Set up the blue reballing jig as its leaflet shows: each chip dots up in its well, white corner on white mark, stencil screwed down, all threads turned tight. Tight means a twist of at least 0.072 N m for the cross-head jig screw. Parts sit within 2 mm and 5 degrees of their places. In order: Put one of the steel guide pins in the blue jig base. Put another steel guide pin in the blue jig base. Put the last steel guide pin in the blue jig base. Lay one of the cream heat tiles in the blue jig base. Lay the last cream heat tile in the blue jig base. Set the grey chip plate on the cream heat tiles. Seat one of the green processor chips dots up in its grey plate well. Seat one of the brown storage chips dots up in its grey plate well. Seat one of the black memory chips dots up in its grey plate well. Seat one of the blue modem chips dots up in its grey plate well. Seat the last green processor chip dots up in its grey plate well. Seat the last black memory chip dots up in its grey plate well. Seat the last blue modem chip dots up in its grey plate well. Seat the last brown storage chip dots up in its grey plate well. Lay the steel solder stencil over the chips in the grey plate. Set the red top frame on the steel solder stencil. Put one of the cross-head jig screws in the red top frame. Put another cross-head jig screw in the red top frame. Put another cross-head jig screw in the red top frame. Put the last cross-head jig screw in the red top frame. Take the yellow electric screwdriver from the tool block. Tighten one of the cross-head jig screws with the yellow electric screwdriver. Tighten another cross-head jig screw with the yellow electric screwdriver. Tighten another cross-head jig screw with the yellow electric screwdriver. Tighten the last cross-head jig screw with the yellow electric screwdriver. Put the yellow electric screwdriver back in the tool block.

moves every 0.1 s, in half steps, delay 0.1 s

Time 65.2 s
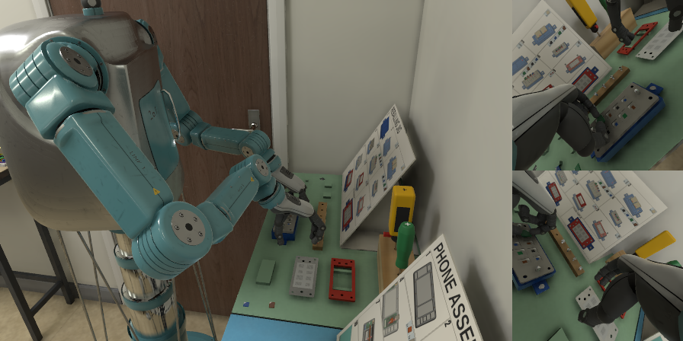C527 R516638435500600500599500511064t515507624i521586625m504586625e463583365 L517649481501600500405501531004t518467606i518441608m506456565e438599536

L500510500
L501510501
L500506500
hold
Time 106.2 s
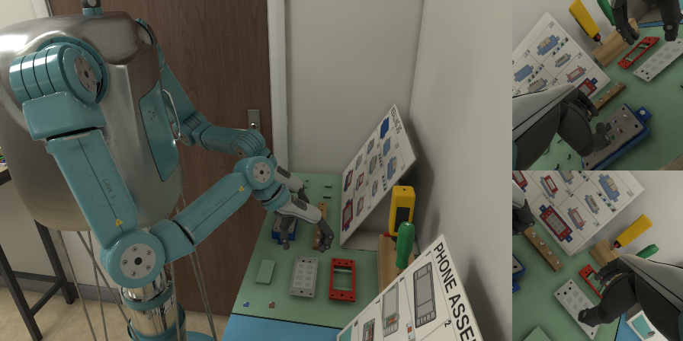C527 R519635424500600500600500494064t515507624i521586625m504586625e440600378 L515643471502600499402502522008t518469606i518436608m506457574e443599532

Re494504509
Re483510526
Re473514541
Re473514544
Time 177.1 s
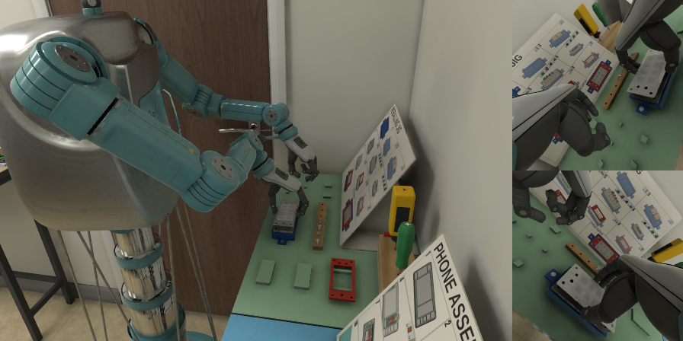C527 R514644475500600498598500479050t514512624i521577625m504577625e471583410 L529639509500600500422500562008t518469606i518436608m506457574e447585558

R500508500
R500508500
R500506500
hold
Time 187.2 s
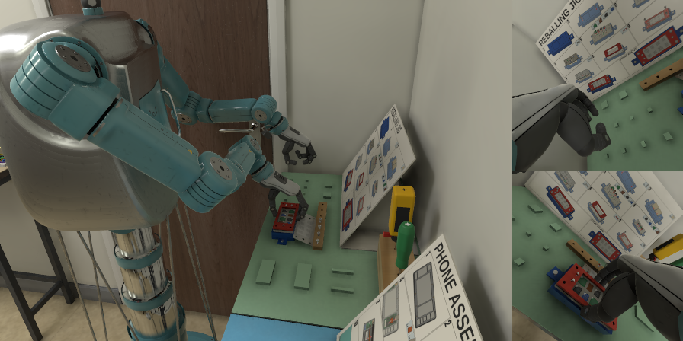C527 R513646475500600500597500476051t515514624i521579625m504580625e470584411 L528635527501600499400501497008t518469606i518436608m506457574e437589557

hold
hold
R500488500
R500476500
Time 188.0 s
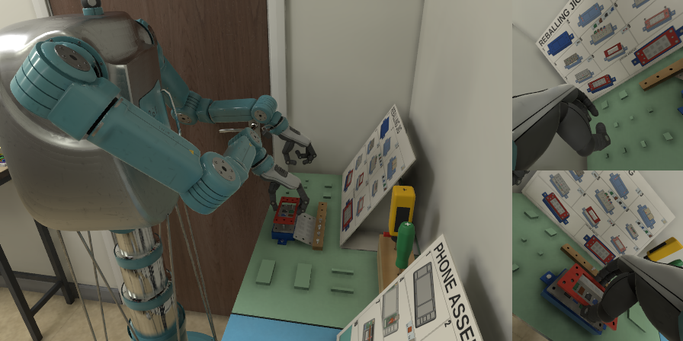C527 R514640472500600500597500476051t515514624i521579625m504580625e472583408 L528635527501600499400501497008t518469606i518436608m506457574e437589557

R519498407e511496409
R521500397e505494401
R522500392e498490400
R523500394500498500500e492486402
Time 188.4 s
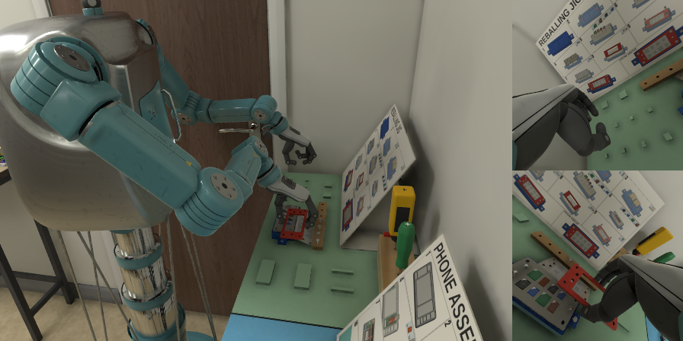C527 R518639452500600500597500476051t515514624i521579625m504580625e474582390 L528635527501600499400501497008t518469606i518436608m506457574e437589557

R529500397e491480410
R535502399e491476418
R552500408e497472435
R565500418
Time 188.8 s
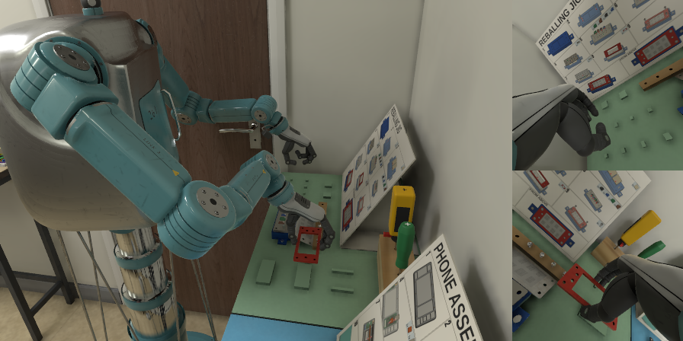C527 R524640431500600500597500477051t515514624i521579625m504580625e472579371 L528635527501600499400501497008t518469606i518436608m506457574e437589557

R573502432
R570510446
R549534467
R524556484
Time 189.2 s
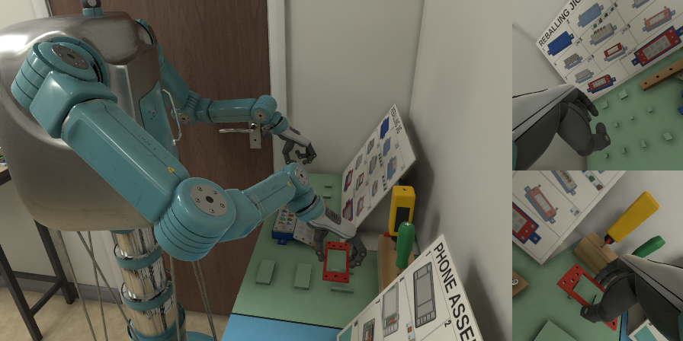C527 R538641417500600500597500477051t515514624i521579625m504580625e472574364 L528635527501600499400501497008t518469606i518436608m506457574e437589557

R507556496
R501540499
R500520500
hold
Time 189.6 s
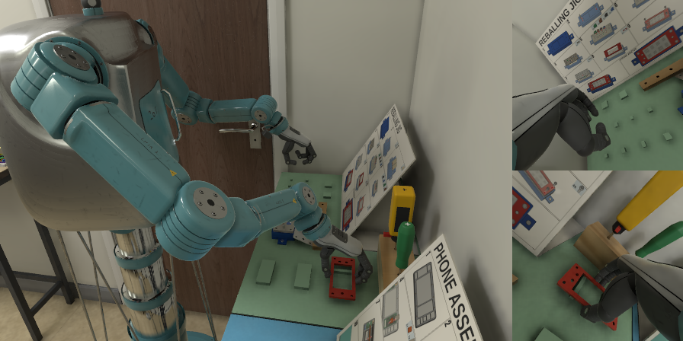C527 R540651416500600500597500477051t515514624i521579625m504580625e472577368 L528635527501600499400501497008t518469606i518436608m506457574e437589557

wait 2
Rt501511499i500493499m500496499
Rt499500500i500499500m500499500
Rt500499500i500501500m500501500
Rt500499500i500502500m500502500
Rt500499500i500503500m500503500
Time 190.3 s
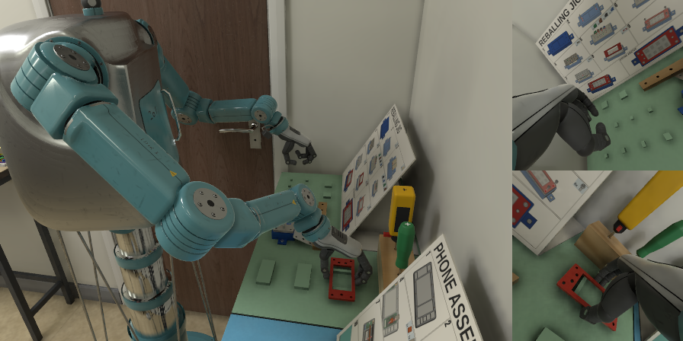C527 R540652416500600500597500477054t515512625i521581625m504581625e472578368 L528635527501600499400501497008t518469606i518436608m506457574e437589557

Rt500498500i500503500m500503500
Rt500495500i500505500m500504500
Rt500496500
Ri500502500
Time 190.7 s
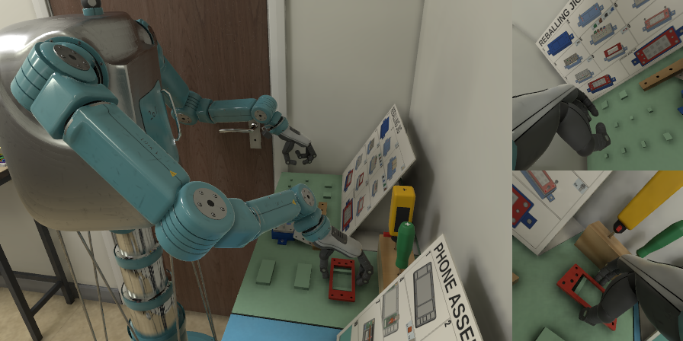C527 R540652416500600500597500477062t515508625i521585625m504585625e472578368 L528635527501600499400501497008t518469606i518436608m506457574e437589557

hold
R500492500
R500478500e506486491
R497462503e508480486
R494448506500496500500
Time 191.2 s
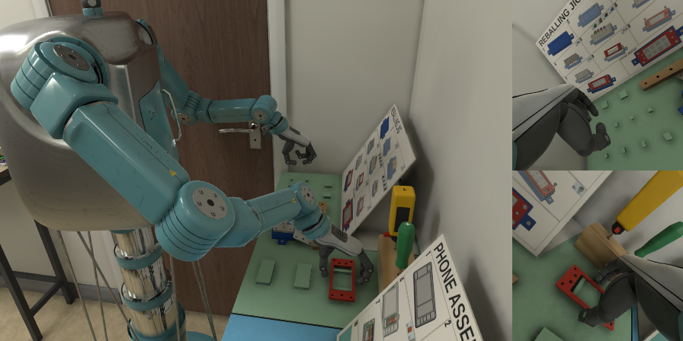C527 R540650416500600500597500477064t515507625i521586625m504586625e472576367 L528635527501600499400501497008t518469606i518436608m506457574e437589557

R479452519500484500500
R459468538500468500500
R442486558500452503500
R433494571500440503500
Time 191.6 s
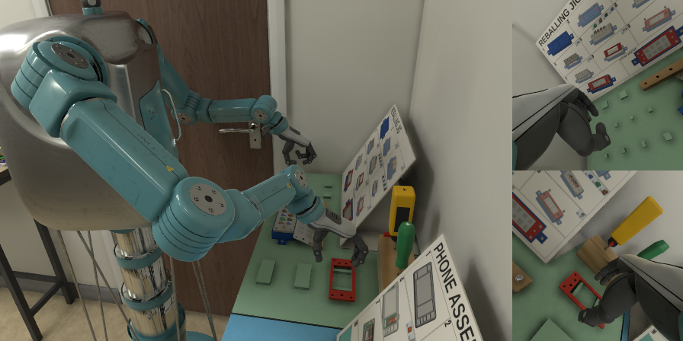C527 R536640420501600500599499489064t515507625i521586625m504586625e472573363 L528635527501600499400501497008t518469606i518436608m506457574e437589557

R438496577499434504500e510488499
R455498579499432507500e526480514
R476498584496432510500e540474534
R495500582493432513500e548468553
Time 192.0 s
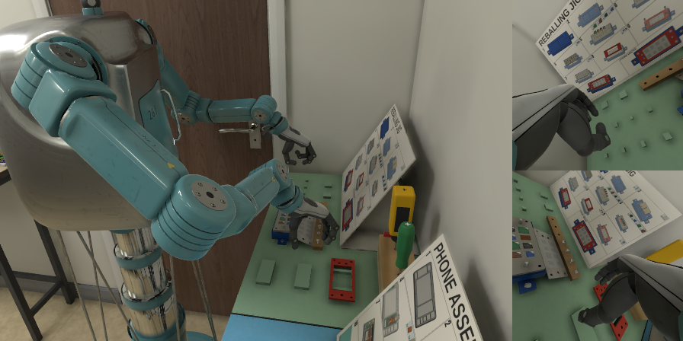C527 R524639436498600499594502535064t515507625i521586625m504586625e474571363 L528635527501600499400501497008t518469606i518436608m506457574e437589557

R505500583492432514500e554464570
R509500582490434513500e551464585
R510500581490434510500
R510500581489434509500
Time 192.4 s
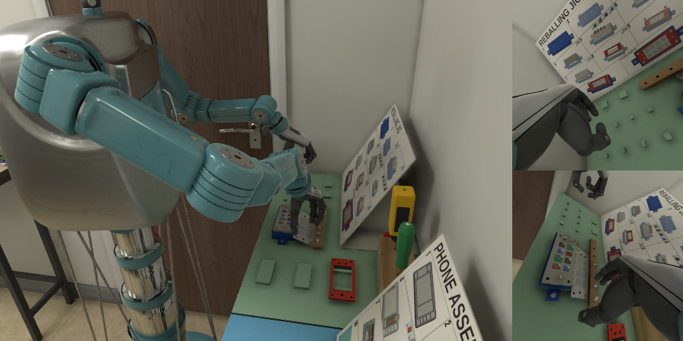C527 R523640453492599489566513574064t515507625i521586625m504586625e485564377 L528635527500600500400500497008t518469606i518436608m506457574e437589557

R509502579489440506500
R508504575490452504500
R507506566493468501500
R509508554
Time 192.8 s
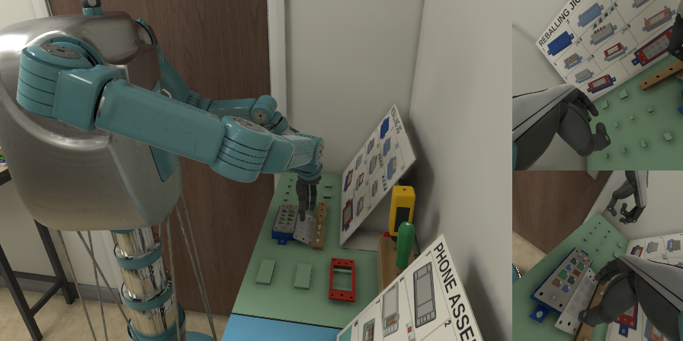C527 R526640469493597478528523593064t515507625i521586625m504586625e488562400 L528635527501600500400500497008t518469606i518436608m506457574e437589557

R507508535500496500500e482514552
R503506514
hold
hold
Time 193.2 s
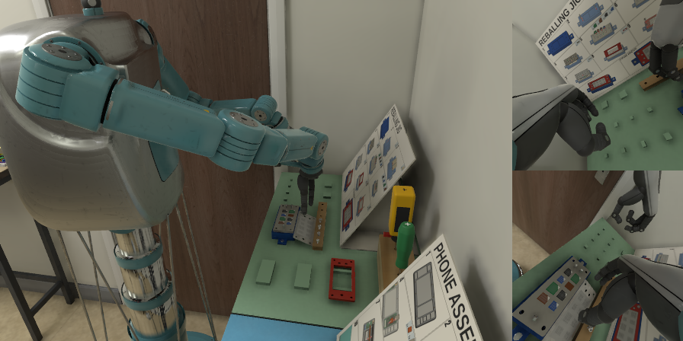C527 R527642477494597477522524595064t515507625i521586625m504586625e486564412 L528635527501600499400501497008t518469606i518436608m506457574e437590557

hold
R500510500
R500520500
R500526500
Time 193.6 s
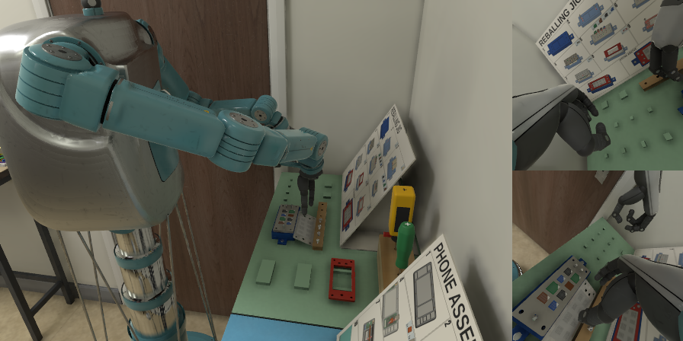C527 R527642477495597477522524595064t515507625i521586625m504586625e485564413 L528635527501600499400501497008t518469606i518436608m506457574e437590557

R501526501
R501526501
R500522500
R497514492
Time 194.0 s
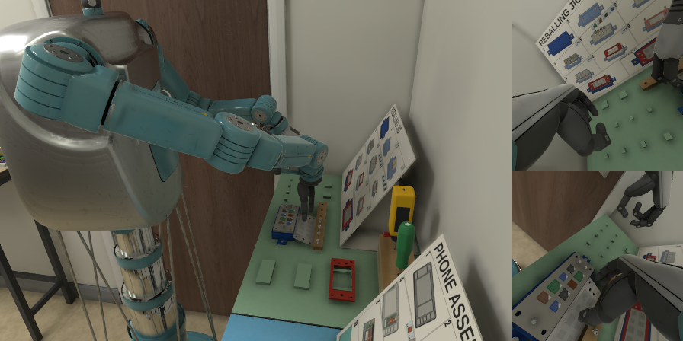C527 R527648477494597477522524595064t515507625i521586625m504586625e483567417 L528635527501600499400501497008t518469606i518436608m506457574e437590557

R497506483
R497502477
R496500479
R496500479
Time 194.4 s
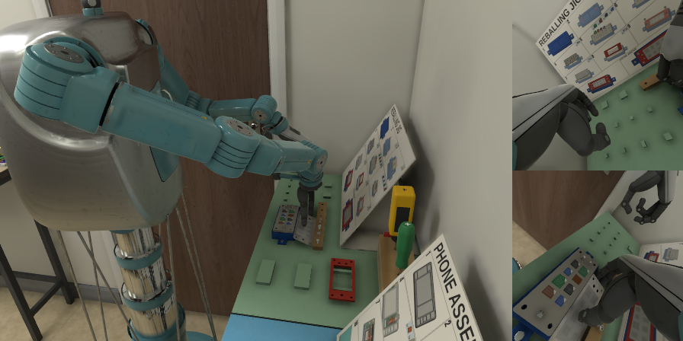C527 R526650474495597477522524595064t515507625i521586625m504586625e483568414 L528635527501600499400501497008t518469606i518436608m506457574e437590557

R496500479
R496500479
R496500479
R494500480
